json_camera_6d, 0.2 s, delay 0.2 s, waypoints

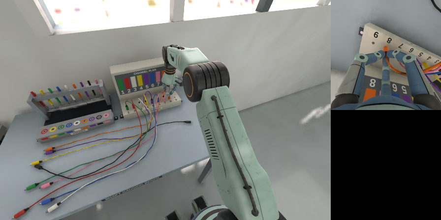R 24 -104 836, -1 68 73, -96 19 -19, 5, tips 0 -10 146, 9 5 146, -9 5 146. Base. Camera 631, 0 -69 -73
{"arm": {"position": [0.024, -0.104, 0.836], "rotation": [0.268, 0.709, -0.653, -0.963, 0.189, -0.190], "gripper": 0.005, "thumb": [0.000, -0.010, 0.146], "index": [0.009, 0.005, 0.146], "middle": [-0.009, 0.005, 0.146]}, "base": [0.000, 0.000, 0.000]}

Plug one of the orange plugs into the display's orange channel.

{"arm": {"position": [0.024, -0.102, 0.836], "rotation": [0.268, 0.709, -0.653, -0.963, 0.189, -0.190], "gripper": 0.004, "thumb": [0.000, 0.006, 0.136], "index": [-0.010, -0.006, 0.133], "middle": [0.010, -0.006, 0.132]}, "base": [0.000, 0.000, 0.000]}
